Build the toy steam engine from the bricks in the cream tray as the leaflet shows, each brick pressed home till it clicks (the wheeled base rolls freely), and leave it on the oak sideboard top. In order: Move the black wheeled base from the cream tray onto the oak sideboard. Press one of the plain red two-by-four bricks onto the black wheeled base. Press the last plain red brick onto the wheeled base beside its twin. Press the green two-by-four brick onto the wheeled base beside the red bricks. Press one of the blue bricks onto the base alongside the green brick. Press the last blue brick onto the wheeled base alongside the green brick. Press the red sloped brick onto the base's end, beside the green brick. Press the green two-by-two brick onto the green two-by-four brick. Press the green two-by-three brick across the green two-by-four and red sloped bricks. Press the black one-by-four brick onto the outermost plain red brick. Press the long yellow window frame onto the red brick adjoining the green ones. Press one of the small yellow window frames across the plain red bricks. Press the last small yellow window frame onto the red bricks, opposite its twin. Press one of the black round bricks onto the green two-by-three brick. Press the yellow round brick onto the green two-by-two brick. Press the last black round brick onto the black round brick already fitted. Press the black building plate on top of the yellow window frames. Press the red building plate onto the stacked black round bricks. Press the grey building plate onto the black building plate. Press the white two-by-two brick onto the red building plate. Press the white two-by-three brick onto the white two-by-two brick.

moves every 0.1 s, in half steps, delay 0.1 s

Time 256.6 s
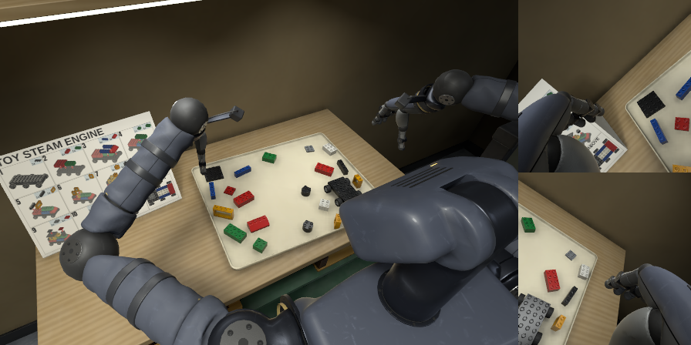C545 R592631425500600500468500595096t515488623i521606624m504606625r487607622l472604602e665579353 L463637406500600500532500405096t515512623i521394624m504394625r487393622l472396602e426626326

hold
B499500503
B498500512
B496500524
L498500498 B493500536
R496498499 L496500497 B490500546
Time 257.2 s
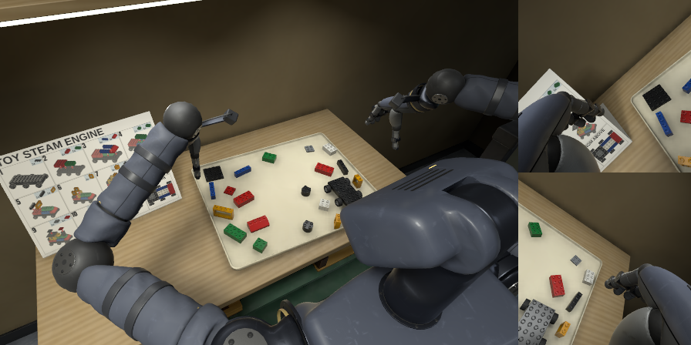C545 R584631426500600500462500592096t515488623i521606624m504606625r487607622l472604602e661579358 L456637398500600500538500408096t515512623i521394624m504394625r487393622l472396602e424626316

B489499555
R498498498 L500498496 B488499563
B486499569
B485499573
B485499577
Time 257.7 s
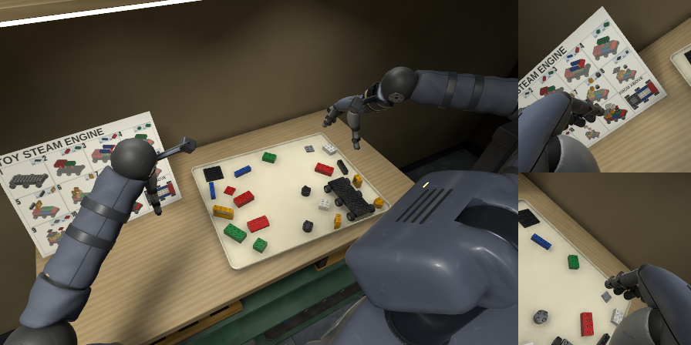C545 R551631422500600500441500580096t515488623i521606624m504606625r487607622l472604602e642579375 L434637364500600500559500419096t515512623i521394624m504394625r487393622l472396602e424626277

L500498496 B485499578
R500500498 L500500498 B484499577
B485499574
B486499569
B487499563
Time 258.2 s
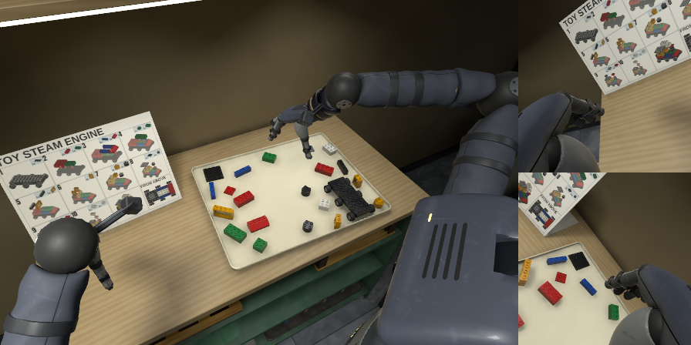C545 R517631407500600500420500560096t515488623i521606624m504606625r487607622l472604602e617579389 L421637318500600500580500440096t515512623i521394624m504394625r487393622l472396602e435626232

L500500502 B489499555
B491499546
L500500504 B493500536
R502500504 B495500525
B497500513
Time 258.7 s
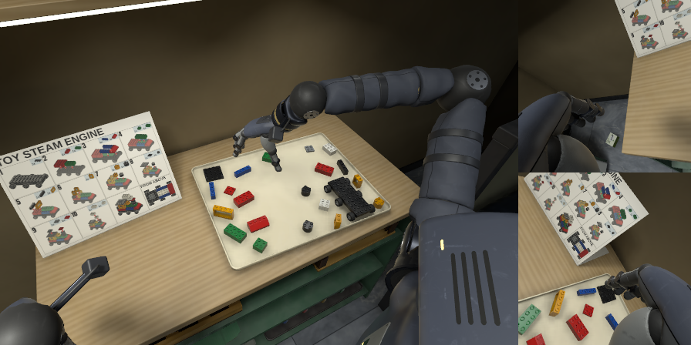C545 R499631395500600500412500547096t515488623i521606624m504606625r487607622l472604602e602579393 L419637292500600500588500453096t515512623i521394624m504394625r487393622l472396602e447626209

R502500504 L500500504
hold
hold
hold
hold
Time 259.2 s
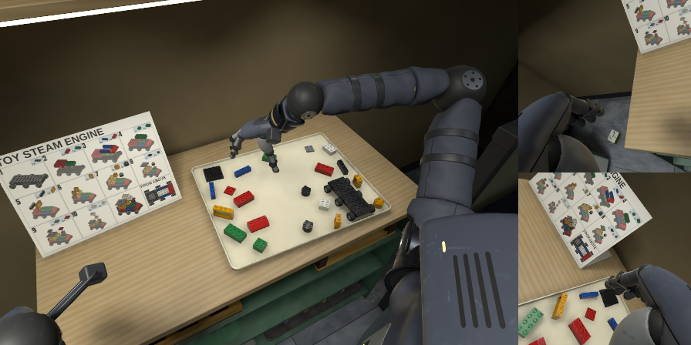C545 R499631395500600500411500546096t515488623i521606624m504606625r487607622l472604602e601579393 L419637292500600500589500454096t515512623i521394624m504394625r487393622l472396602e448626209

hold
Rr500499500
Ri501500500m501500500r500480501l501492504
Ri502500500m502500500r501448487l503463506
Ri502500500r502438457l507439486
Rr502460448l506448460
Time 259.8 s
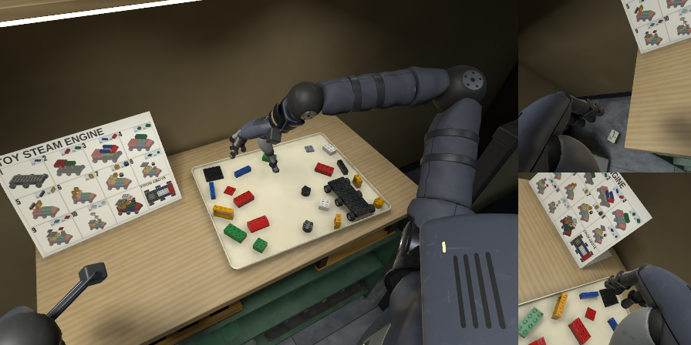C545 R499631395500600500411500546096t515488623i523605624m505606625r488565615l474577609e601579393 L419637292500600500589500454096t515512623i521394624m504394625r487393622l472396602e448626209

Rr502488462l504475456
Rr501499488l500497472
Rr500500498l500500492
R502504500t500504501i500493501m500496500r500500497l500501496 L500500500500502500500
R508530501500498500500i500492501m500495500 L501500506500514500500
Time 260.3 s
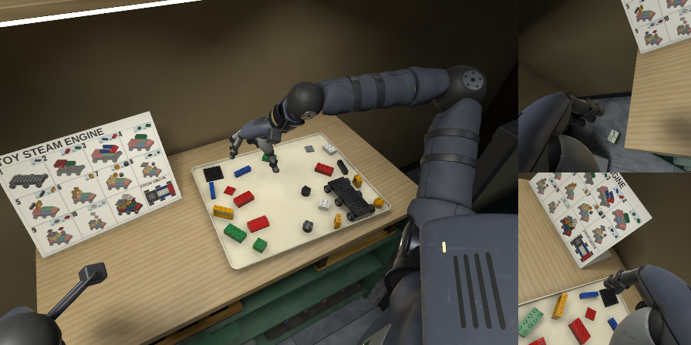C545 R499631395500600500411500546096t515488623i523605624m506606625r490540569l479538562e602579393 L419637292500600500589500454096t515512623i521394624m504394625r487393622l472396602e448626209

R521560505500494500500t500504501i501493501m500495500 L500500512500530500500
R548580514500486500500t500506500m500495500 L500502518500544500500
R569582520500480500500i500499500m500495500 L500502520500548500500
R558558515500482500500t500506501i500497500m500498500 L502500516500536500500
R537530507500486500500t500501500i500500499m501498500e536598512 L501500510500522500500
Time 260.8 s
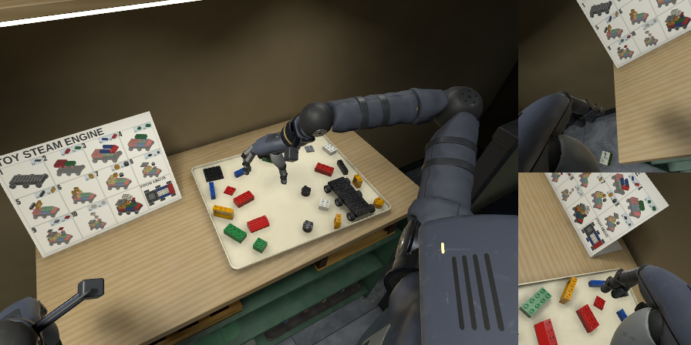C545 R510648398500600500407500536085t515497624i524596626m506598625r490540566l478539560e615605400 L419638295500600500569500427096t515512623i521394624m504394625r487393622l472396602e448628209

R525518503502490498500i500501500e524556501 L499502504502516500500
R520516500502492498500m500499500e525506489 L496502502502514500500
R525516505500492498500e530468478 L498500502500514500500
R527514509500492500500e531458474 L503498506500514500500
R527514509500492500500 L503500508500512500500
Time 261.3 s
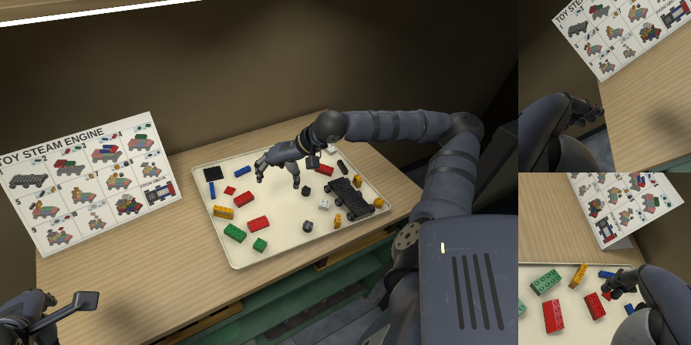C545 R517654399500600500404500527084t515497624i524597626m506597625r490540566l478539560e622606396 L419638297500600500557500418096t515512623i521394624m504394625r487393622l472396602e448629209

R529518506500492500500 L499502506500514500500
R554530511500482498500 L497502510500528500500
R585540520500472500500 L500502516500544500500
R604544527500468500500 L503500522500554500500
R612546528500466500500 L501500524502556500500
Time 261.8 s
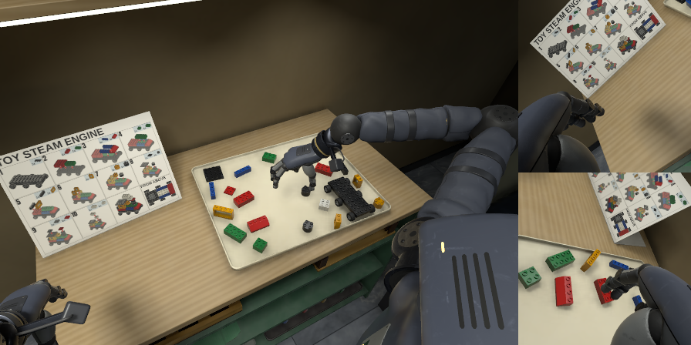C545 R533661403500600500401500510084t515497624i524597626m506597625r490540566l478539560e635597383 L419638300500600500532500405096t515512623i521394624m504394625r487393622l472396602e447630214

R612546528498464500500 L499502524500556500500
R610544527500464498500 L499504522500556500500
R610542527500462498500 L499502522500556502500
R612542526500462498500 L499502522500556502500
R606540525500466498500 L499500522500552500500
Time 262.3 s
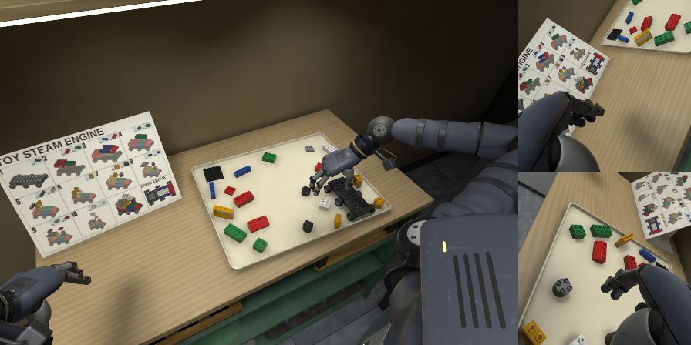C545 R563673410499600500403499477084t515497624i524597626m506597625r490540566l478539560e647605372 L419639307500600500479500402096t515512623i521394624m504394625r487393622l472396602e446629227

R594540523500468496500 L500502520500546500500
R568534516500476496500 L500502514500536500500
R539528509500486498500 L499502508500524500500
R519516504 L498500502500512500500
hold
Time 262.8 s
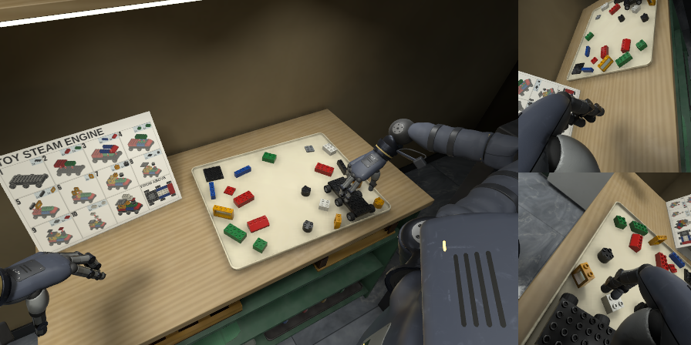C545 R582682414499600500409499458084t515497624i524597626m506597625r490540566l478539560e649609371 L419639311500600500447500415096t515512623i521394624m504394625r487393622l472396602e446626238

R502500500500498498500
hold
hold
R498510500t500503500i500499500m500497500
R498522500t500506500i500496500m500495500
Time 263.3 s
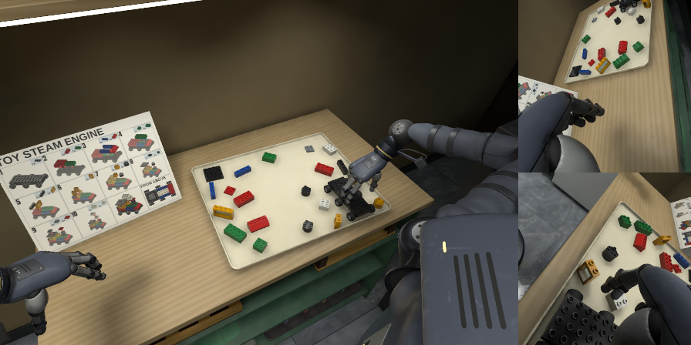C545 R582683415500600500410500457084t515497624i524597626m506596625r490540566l478539560e649609371 L419639311500600500447500415096t515512623i521394624m504394625r487393622l472396602e447626238

R498526502502500500500m500495500 L500500500
R498524502t500505500i500496500m500495500
R500526500t500505500i500496500m500495500
R500526500t500505500i500496500m500495500
R500522500t500505500i500496500m500495500
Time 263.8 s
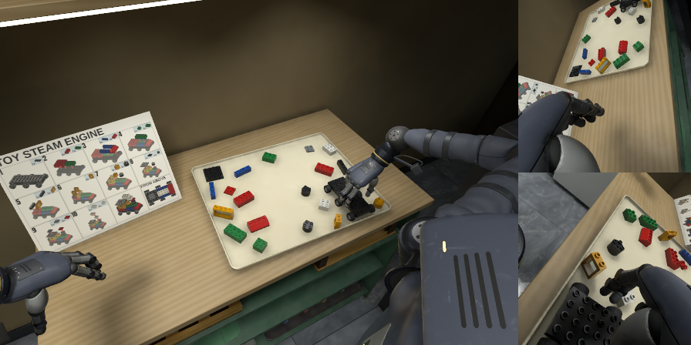C545 R582690415500600500410500457068t515506624i524590626m506588625r490540566l478539560e647611373 L419639311500600500447500415096t515512623i521394624m504394625r487393622l472396602e446626238

R500516500t500505500i500496500m500495500
Rt500505500i500496500m500495500
Rt500499500i500496500m501500500
Ri500496500m500501500
Rt500505500i500499500m500497500
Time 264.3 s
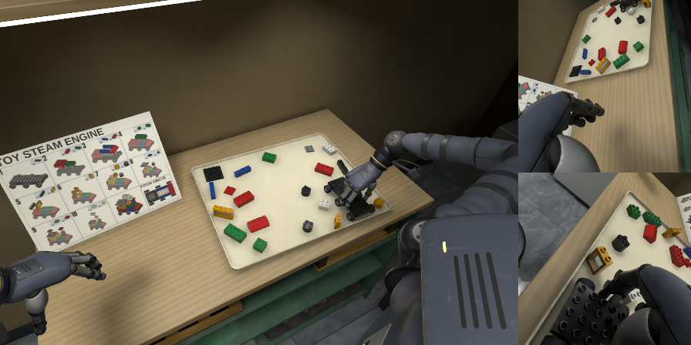C545 R582692415500600501410500457062t515508624i524585626m506585625r490540566l478539560e647611374 L419639311500600500447500415096t515512623i521394624m504394625r487393622l472396602e446626238

Rt501519499i499494500m500491499r500501498l501500498
Rt501529496i499488499m500486497r500500497
R498496498t502532494i499486498m500485496r500500497l501500497
R491468495i499484498m499484496r500500497
R479436493t502531494r500500497l501500498
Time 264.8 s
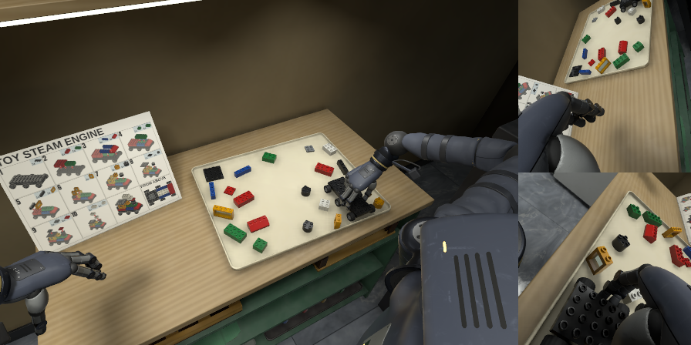C545 R581692415500600500410500457058t516511624i524584625m506584625r490540563l479539557e648610373 L419639311500600500447500415096t515512623i521394624m504394625r487393622l472396602e446626238

R451416480r500500497l500500498
R422414469m500484497r500500497l500500498
R401428462
R388444458r500501497l500501498
R383458454500498500500
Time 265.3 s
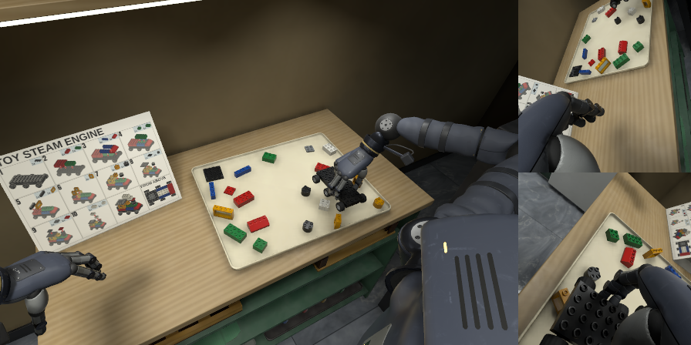C545 R562671408500600501410501457058t516511625i524584625m506584625r491540559l479539554e644607377 L419639311500600500447500415096t515512623i521394624m504394625r487393622l472396602e447626238

R381466454
R379474453r499501499l500501499
R379482453
R377490453498498502500
R377496453r500501499l500501499
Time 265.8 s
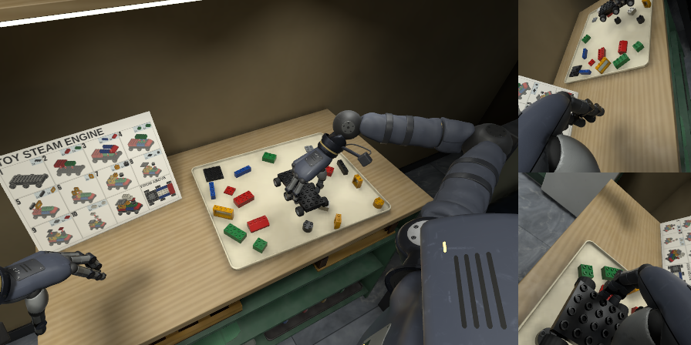C545 R530664395501600501410501456058t516511625i524584625m506584625r490541557l478541552e624617397 L419639311500600500447500415096t515512623i521394624m504394625r487393622l472396602e447626238

R377500453
R377504453
R377512451
R379520451502498500500
R381528452e368544504
